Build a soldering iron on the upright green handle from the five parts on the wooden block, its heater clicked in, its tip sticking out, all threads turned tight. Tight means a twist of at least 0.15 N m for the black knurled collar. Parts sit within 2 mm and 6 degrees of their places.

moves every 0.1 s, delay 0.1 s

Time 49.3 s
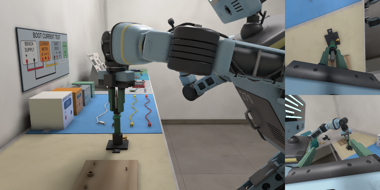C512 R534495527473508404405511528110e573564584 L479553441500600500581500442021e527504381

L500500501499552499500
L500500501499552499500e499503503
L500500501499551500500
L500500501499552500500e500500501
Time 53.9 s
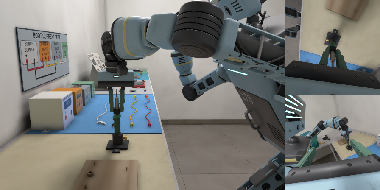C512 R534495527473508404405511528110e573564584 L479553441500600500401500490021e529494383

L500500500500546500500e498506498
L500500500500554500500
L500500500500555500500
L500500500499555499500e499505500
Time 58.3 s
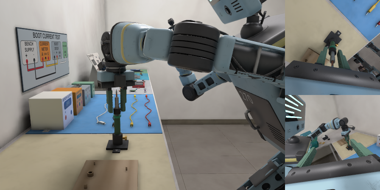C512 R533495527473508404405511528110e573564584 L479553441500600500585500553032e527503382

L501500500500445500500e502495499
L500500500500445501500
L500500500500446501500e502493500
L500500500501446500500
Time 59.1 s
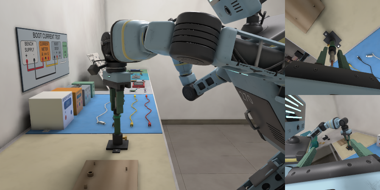C512 R533495527473508404405511528110e573564584 L479554441501600500447500585032e528498382

L500501500501445500500
L499499500501445500500
L500500500500449500500e502493502
L500500500500468501500
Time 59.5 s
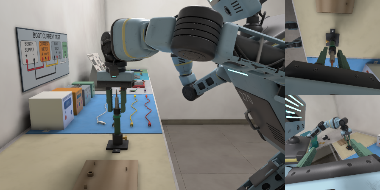C512 R534495527473508404405511528110e573564584 L479553441500600501400500509032e529496383

hold
hold
L500500499500500499477
hold
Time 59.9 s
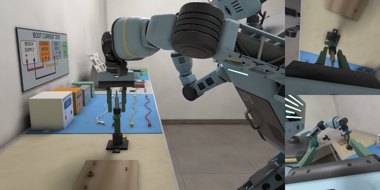C512 R534495527473508404405511528110e573564584 L479553441500600501400500490032e529494383

hold
hold
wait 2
L500500500500523500500
L500500500500546500500e499505498
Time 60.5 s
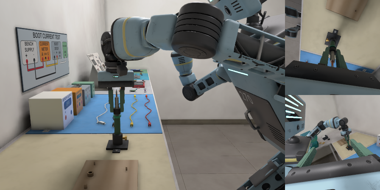C512 R534495527473508404405511528110e573564584 L479553441500600501400500495021e529494383

L500500500500554500500
L500500501500555500500
L500500501500555500500e498504501
L500500501500555500500
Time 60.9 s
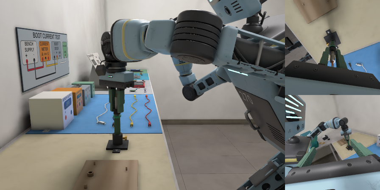C512 R534495527473508404405511528110e573564584 L479553441500600501428500569021e528497382

L500500501500555500500
L500500501500555500500
L500500501499555500500e499503501
L500500501499555500500
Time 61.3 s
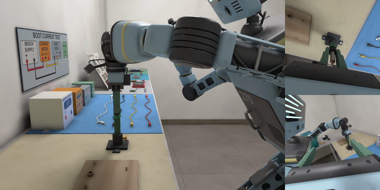C512 R534495527473508404405511528110e573564584 L479554441500600500502500600021e528500382

L500500501499555500500
L500500501499555500500e499504501
L500500501499555500500
L500500501499555500500
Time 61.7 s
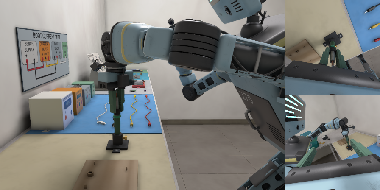C512 R534495527473508404405511528110e573564584 L479554441500600501575500566021e527502381

L500500501499555500500e499502502
L500500501499555500500
L500500501499555500500
L500500501499555500500e499503502
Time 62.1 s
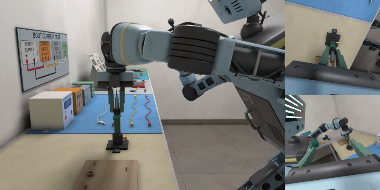C512 R534495527473508404405511528110e573564584 L479554441500600500600500498021e527504381

L500500501499555500500
L500500501499555500500
L500500501499555500500e500503500
L500500501499555500500
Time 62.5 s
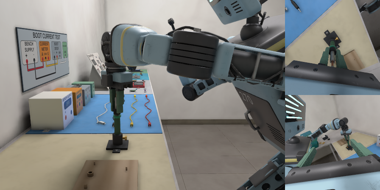C512 R534495527473508404405511528110e573564584 L479554441500600500566500425021e527506381

L500500501499555500500e500502500
L500500501499554500500
L500500501499554500500e500502500
L500500501499551500511
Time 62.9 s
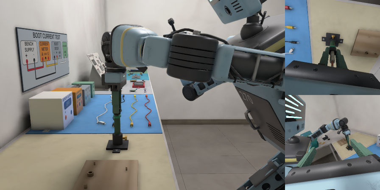C512 R534495527473508404405511528110e573564584 L479554441500600501479501402021e526507381

L500500501499532500500
hold
hold
L500500500500496500500
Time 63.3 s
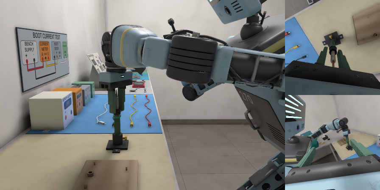C512 R534495527473508404405511528110e573564584 L479554441500600500444500417032e526508381

L500500500500477500500e500496499
L500500500500457500500
L499500500500447500500e502497501
L500500500500446500500
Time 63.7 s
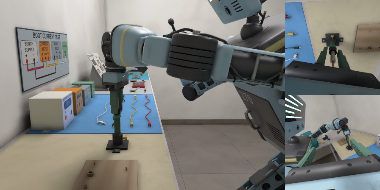C512 R534495527473508404405511528110e573564584 L479554441500600500484500401032e526507381

L500500500500446501500e501495500
L500500500500446501500
L500500500500445500500
L500500500500445500500e501495501
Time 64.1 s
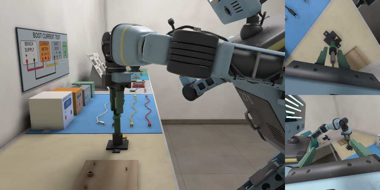C512 R534495527473508404405511528110e573564584 L479554441500600500562500422032e527506381

L500500500500445500500
L500499500501446501500
L501501500500446500500e502495499
L500500500500445500500
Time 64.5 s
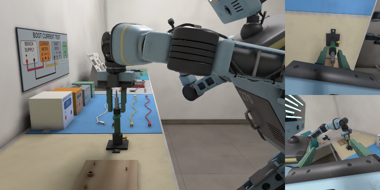C512 R534495527473508404405511528110e573564584 L479554441500600500600500493032e527505381

L500500500500445500500
L500500500500446500500e502496499
L500500499500446501500
L500499500500446501500
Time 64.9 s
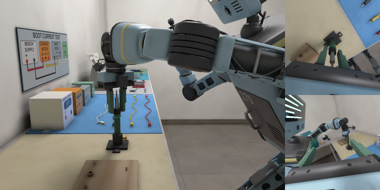C512 R533495527473508404405511528110e573564584 L479554441500600500572500569032e527502382

L500500500501446500500e501495500
L500500500501449500500
L500500500500468500500
L500501500500489500500
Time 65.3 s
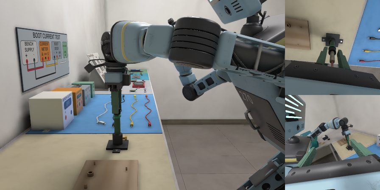C512 R534495527473508404405511528110e573564584 L479554441500600500505500600032e528500382

hold
L500500500500500500477
hold
hold
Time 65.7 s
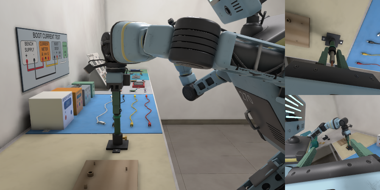C512 R534495527473508404405511528110e573564584 L479554441500600500501500600022e528501382

hold
L500500501500504500500
L500500501500523500500
L500500501500544500500e500502499
L500500501500553500500
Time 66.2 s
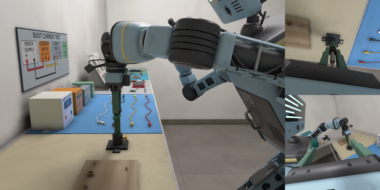C512 R534495527473508404405511528110e573564584 L479554441500600500507500600021e527501382

L500500501500554499500
L500500500500554499500e500503499
L500500500500554499500
L500500500499555499500
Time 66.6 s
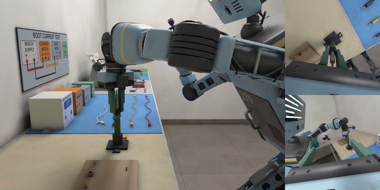C512 R534495527473508404405511528110e573564584 L479554441500600500582500557021e527503381

L500500500499555499500e499503502
L500500500499555499500
L500500500499554499500
L500500500499554499500e499503502
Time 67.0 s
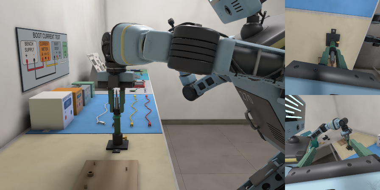C512 R534495527473508404405511528110e573564584 L479554441500600500597500477021e527504381

L499500500499555499500
L499500501499555499500
L499500501499554500500e499502502
L499500501499554500500
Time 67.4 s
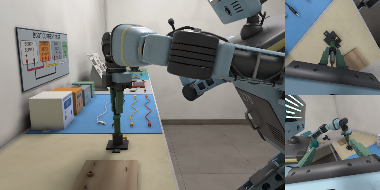C512 R534495527473508404405511528110e573564584 L479554441500600500549500413021e527507381

L499500501499551500500
L499500501499533500500
L499500501499513500500
hold
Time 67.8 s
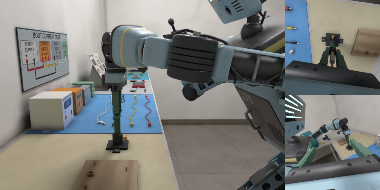C512 R534495527473508404405511528110e573564584 L479554441500600500486500401021e526508381

hold
L499500501500502500518
hold
hold
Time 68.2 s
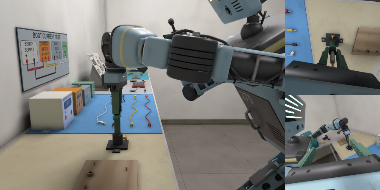C512 R534495527473508404405511528110e573564584 L479554441500600500484500401031e526508381

hold
L500497500500501500540
L500491500500501500540e502491501
L500481500500500500540
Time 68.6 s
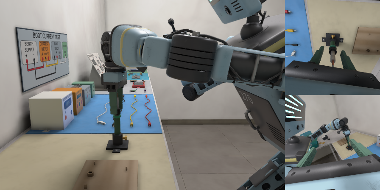C512 R534495527473508404405511528110e573564584 L479553441500600500482500402061e526508381

L500469500500500500540
L500459500500500500527
L500454500
L504456499
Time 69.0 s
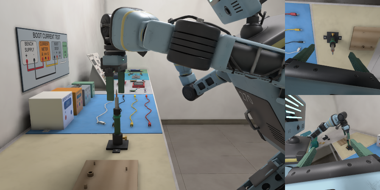C512 R534495527473508404405511528110e573564584 L479538441500600500482500402110e527501383

L511463497e507478499
L519473493
L528482489e510484477
L528490489e511485476
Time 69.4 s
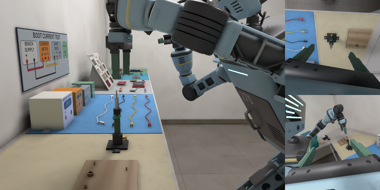C512 R534495527473508404405511528110e573564584 L485524439500600500482500402110e530492382

L521495492e508490483
L511498496
L504499499
hold
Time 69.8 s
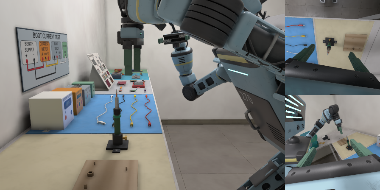C512 R534495527473508404405511528110e573564584 L493521436500600500482500402110e534488374

hold
hold
hold
hold
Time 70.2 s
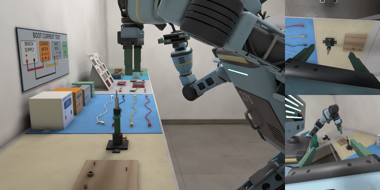C512 R534495527473508404405511528110e573564584 L493521436500600500482500402110e534488374

hold
hold
hold
hold
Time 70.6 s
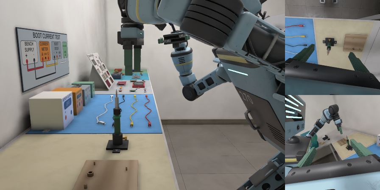C512 R534495527473508404405511528110e573564584 L493521436500600500482500402110e534488374

done
